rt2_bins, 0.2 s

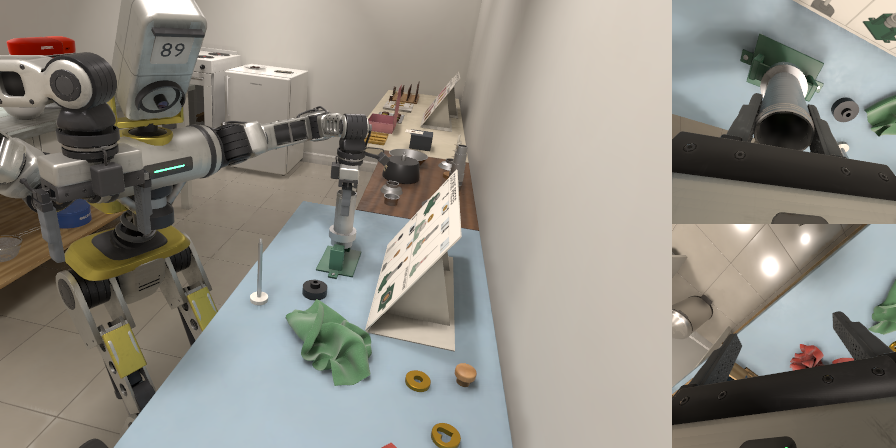R 375 -277 315, 0 0 -100, 0 100 0, 110. L 329 363 165, 0 0 -100, 58 -82 0, 51. Base. Camera 955 -539 633, -53 73 -43, 78 62 9

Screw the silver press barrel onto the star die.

0 128 128 128 128 128 128 0 128 128 128 128 128 40 161 128 128 128
